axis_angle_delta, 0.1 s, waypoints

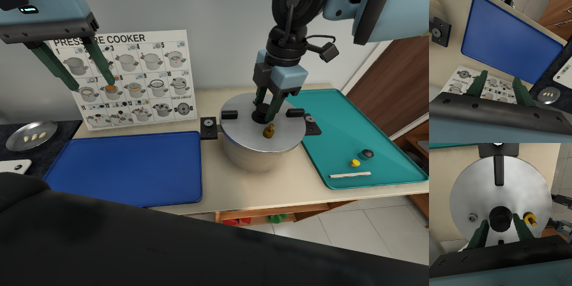R 492 -62 175, 1 0 -100, -91 -42 -1, 52. L 397 298 271, 0 0 -100, -46 89 0, 56. Base. Camera 178 13 422, 59 11 -80, 18 -98 0

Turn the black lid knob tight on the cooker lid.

right position: 0.0 0.0 -0.1; rotation: 0.00 0.00 1.00 13.0
left position: 0.0 -0.1 0.0; rotation: -0.30 -0.10 -0.95 0.7
base: 0.0 0.0 0.0
